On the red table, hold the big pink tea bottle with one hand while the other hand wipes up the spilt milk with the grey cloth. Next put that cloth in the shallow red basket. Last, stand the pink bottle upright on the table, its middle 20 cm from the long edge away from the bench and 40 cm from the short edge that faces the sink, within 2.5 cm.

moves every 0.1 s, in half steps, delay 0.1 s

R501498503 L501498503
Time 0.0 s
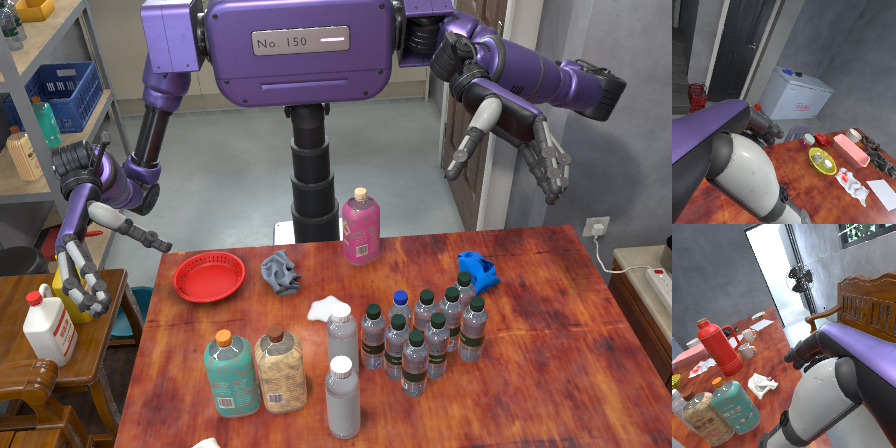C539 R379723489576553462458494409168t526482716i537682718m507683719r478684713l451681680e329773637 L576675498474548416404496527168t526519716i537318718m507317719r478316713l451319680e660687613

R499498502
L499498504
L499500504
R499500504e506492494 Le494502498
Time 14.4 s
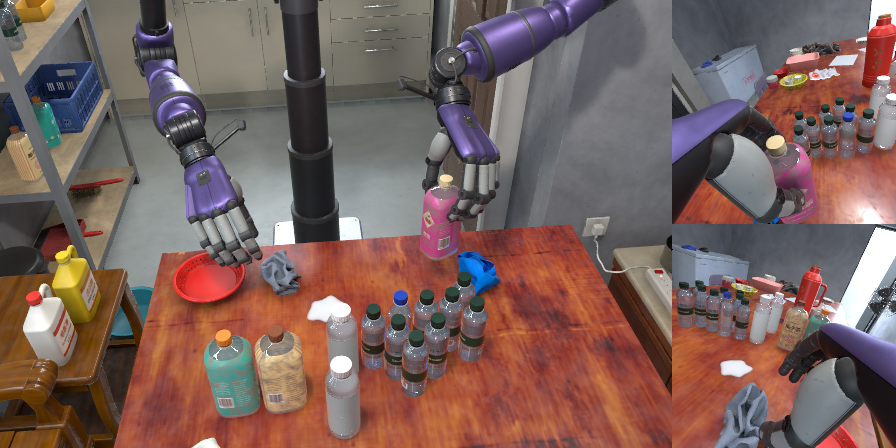C539 R434751545539591487514480403095t527521717i537643720m507643719r478644713l452647691e350688701 L557724543472592472445509583067t526464717i537371719m507371719r479378713l451374691e662627647

L514494497
hold
hold
hold
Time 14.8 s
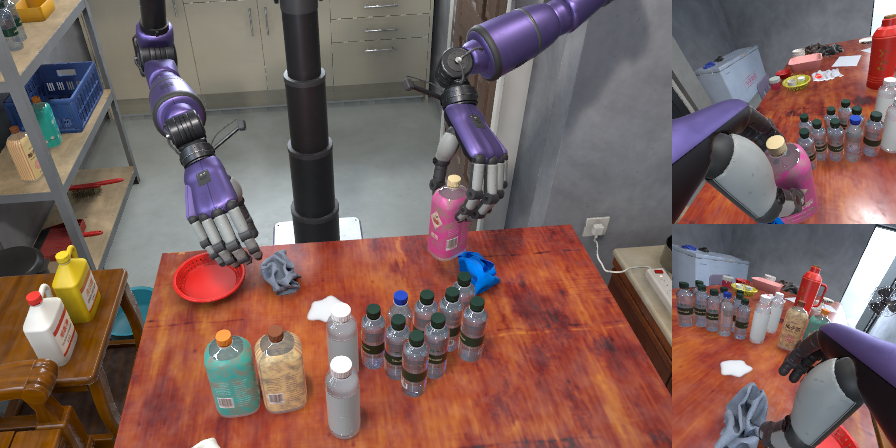C539 R434751545539591487514480403095t527521717i537643720m507643719r478644713l452647691e350688701 L560723541472592471445510583067t526464717i537371719m507371719r479378713l451374691e664624648

L499500504498498499500
R501500503
R506504502
R514510503t500505500i500496500m500496500r500496500l500497500
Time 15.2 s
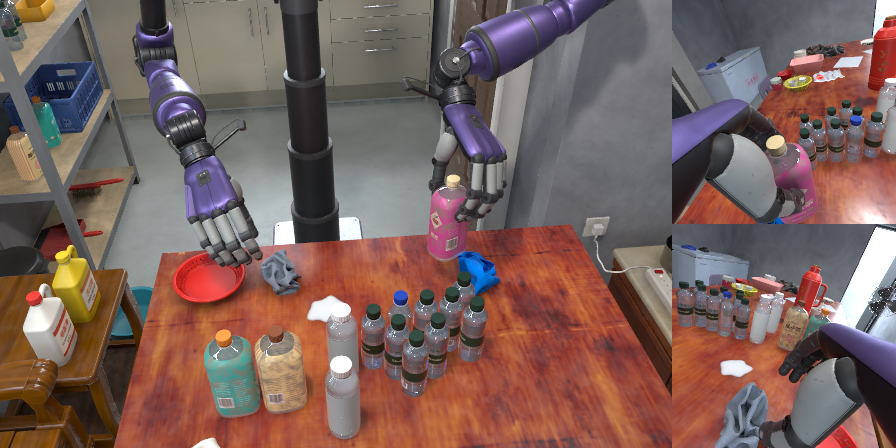C539 R434752545539591487514480403095t527521717i537643720m507643719r478644713l452647691e350689701 L559724541473591470444511582067t526464717i537371719m507371719r479378713l451374691e663625648

R528518506i500495500r500495500l500496500e510512465
R540528506t500505500i500495500m500496500r500495500l500496500e506512460
R549538507t499500500i500499500m500500501r500496500l500496500e515514459
R552544508t500507500i500497500m500499500r500495500l500494500e512512453
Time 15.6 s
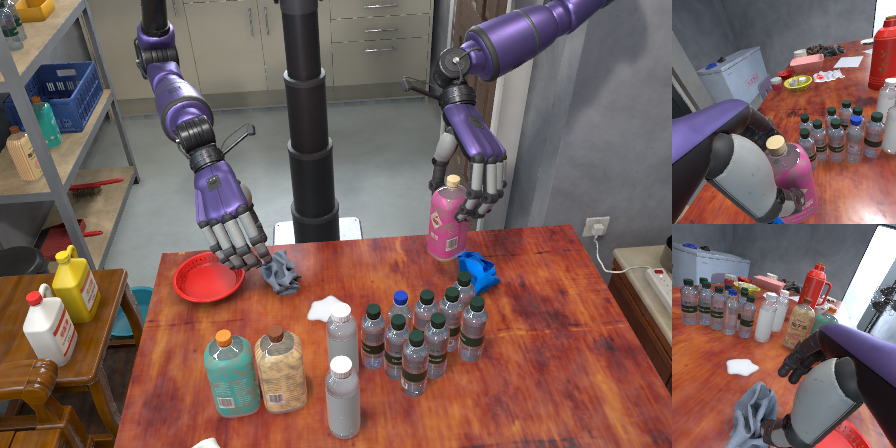C539 R442758545539591487514480403086t526526717i537638720m507639719r478639713l452642691e352690698 L559724541473591470444511582067t526464717i537371719m507371719r479378713l451374691e663625648

R546546508t500502500i500496500m500497500r500497500l500498500e503512450
R534544506t500504500i500495500m500495500r500495500l500496500e499510451
R521544506t500503500i500495500m500495500l500497500e500508458
R509540503m500495500
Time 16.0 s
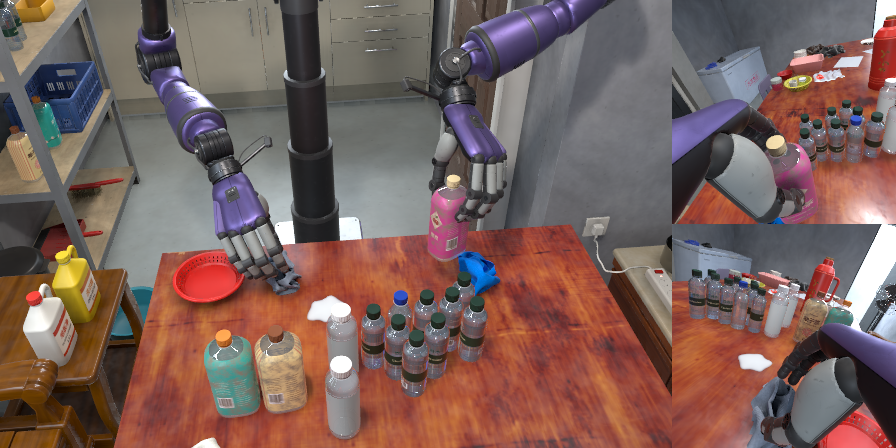C539 R450767546538592487514480403079t526529717i537634720m507635719r478634713l452638691e353691694 L559724541473591470444511582067t526464717i537371719m507371719r479378713l451374691e663625648

R503534503t500507500i500496500m500498500r500496500l500495500
R499528504t501517498i500490499m500496499r500495500l500495500
R499520504t501523496i500487498m500494499r500495500l500495500
R499512504t501515497i500490498m500494499r500495500l500495500
